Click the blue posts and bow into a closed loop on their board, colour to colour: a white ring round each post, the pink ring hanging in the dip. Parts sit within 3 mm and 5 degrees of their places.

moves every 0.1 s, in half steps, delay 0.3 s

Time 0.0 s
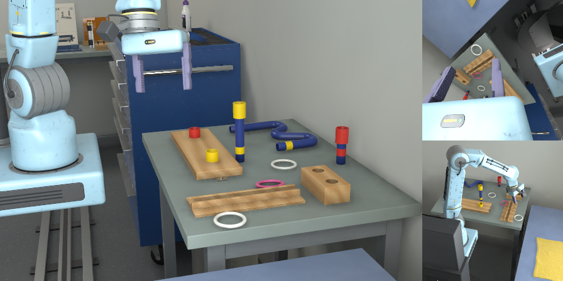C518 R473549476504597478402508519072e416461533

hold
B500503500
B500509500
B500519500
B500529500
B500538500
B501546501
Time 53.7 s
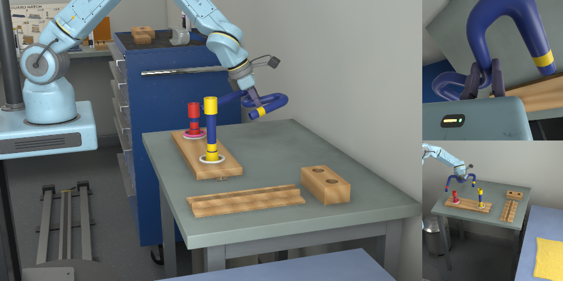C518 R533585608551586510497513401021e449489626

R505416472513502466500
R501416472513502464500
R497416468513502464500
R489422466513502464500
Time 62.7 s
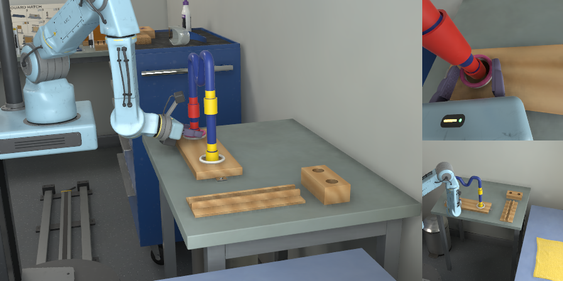C518 R492606598587531539541499409062e440509577

hold
hold
R500486500500502500500
R498470500500504500500
R496452500500508500500
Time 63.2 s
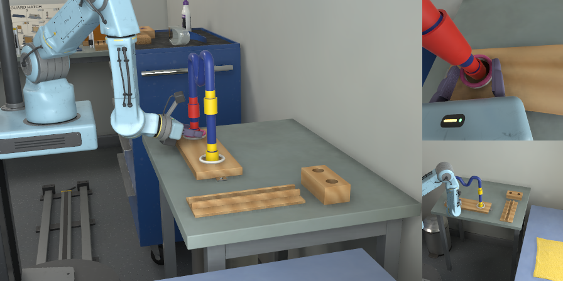C518 R492606598587531539541499409062e440510577

R498440500500512500500
R498434498500512500500
R498432498500512500500
R498430498500510500500e457438537
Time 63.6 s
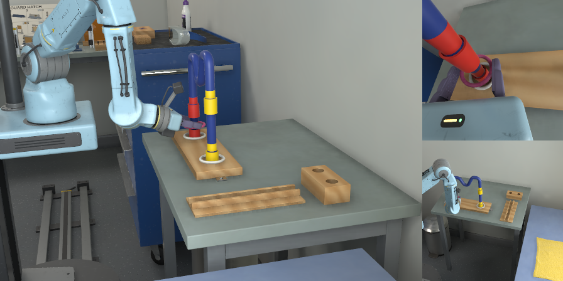C518 R492598598588531535537499407062e438504580

R498430500500508500500
R498432500502508500500
R500434500506506500500
R500440500518504503500
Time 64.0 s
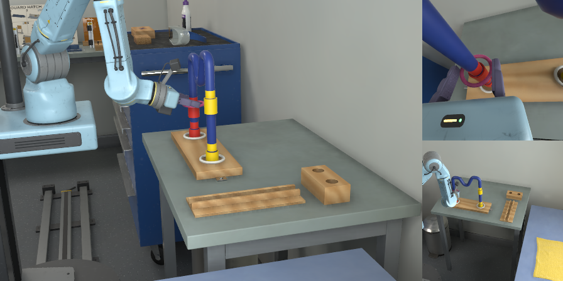C518 R491583598591531528530499404062e430490588

R500446500528504507500
R500460500534502509500
R498472500536500509500
R500482498538500509500
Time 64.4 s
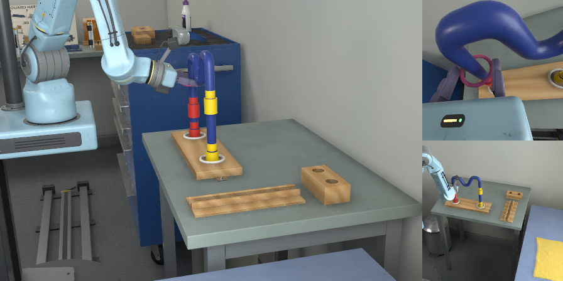C518 R491569598591531528525512404062e418477598

R500486500538500509500
R500490500536500509500
R500492500536500509500
R500496500538500509500
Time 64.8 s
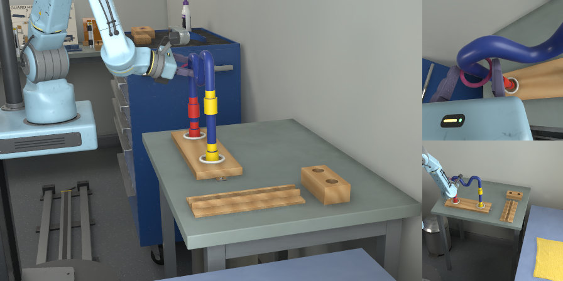C518 R491564598589528536523540411062e415476597

R500496498538500509500
R500496498538500507500
R500496500538500507500
R500498498536500509500
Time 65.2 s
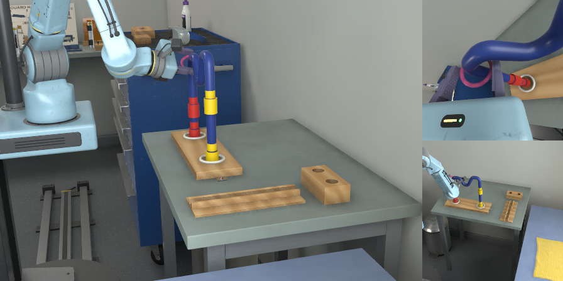C518 R491562598587524543519564426062e413478592

R500500498536500509500
R502500498538500507500e493522466
R502500498538500507500
R500500496538498507500
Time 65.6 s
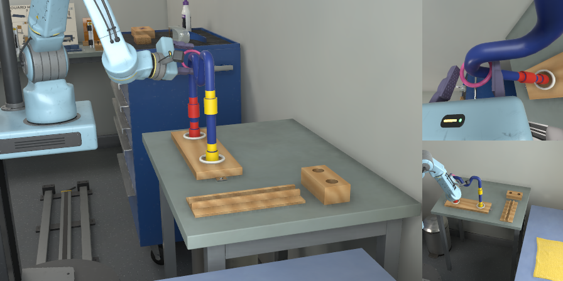C518 R491562598586518548515581444062e413480588

R500500498538498507500
R500502496538500507500
R502502498536500507500
R502502498536500507500
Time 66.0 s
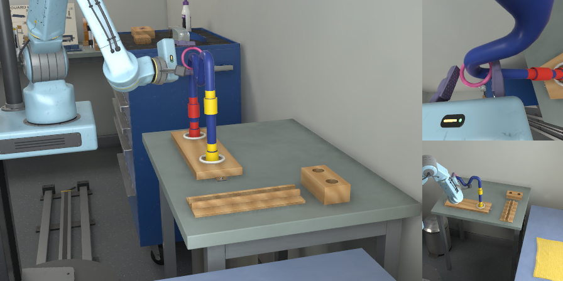C518 R491562597585507553509596473062e411487579

R502502498538500507500
R500502496538502507500
R502502494538502505500
R502504494538502505500
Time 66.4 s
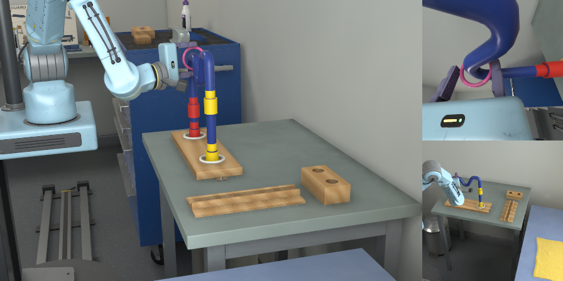C518 R492562597585497553504600500062e411492573

R504506494538502505500
R504508492538504503500
R504514488536504501500
R509528478522506495500
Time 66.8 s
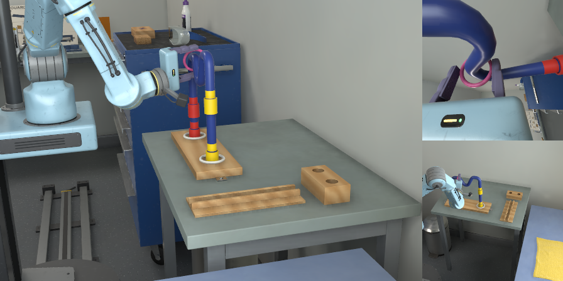C518 R492563595585487550500597525062e410497567

R511538470508510488500
R511536470491510484500
R509526472475508481500
R509516476469506481500
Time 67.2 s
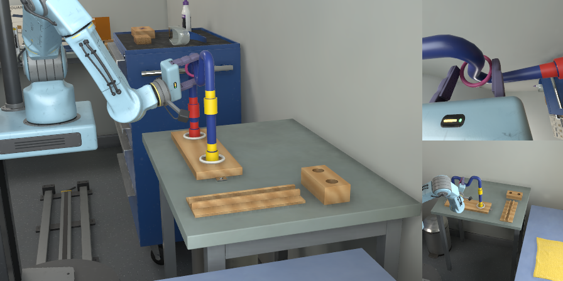C518 R494567592587476543503589545062e409508559

R507512476469504481500
R507510478469502481500
R509510480471498481500
R508508486479496483500
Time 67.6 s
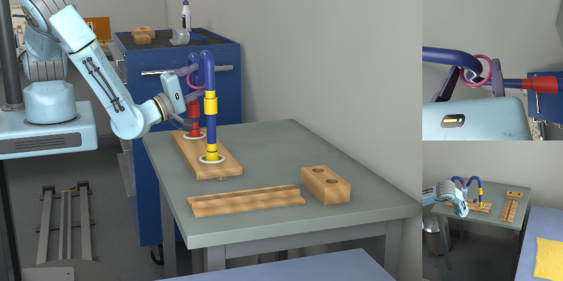C518 R496573585585471544520595525062e412517555

R506506488486498488500
R504504492490498492500
R504504494492496494500
R506504494494496494500
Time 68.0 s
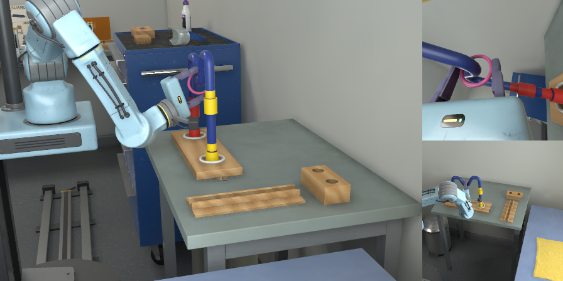C518 R497574582581468550531595510062e415521554

R506504494494498496500
hold
R500500500498500498500
hold
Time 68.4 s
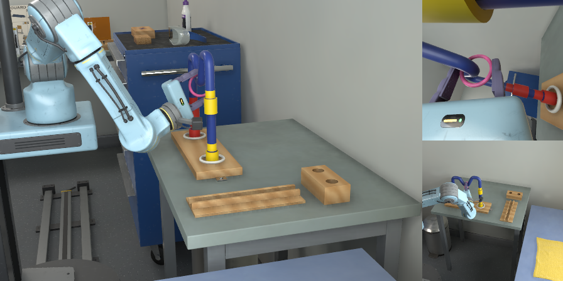C518 R498575580578467553535594506062e416522554

hold
R500500500
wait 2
R498504500500498500500
R498508498
hold
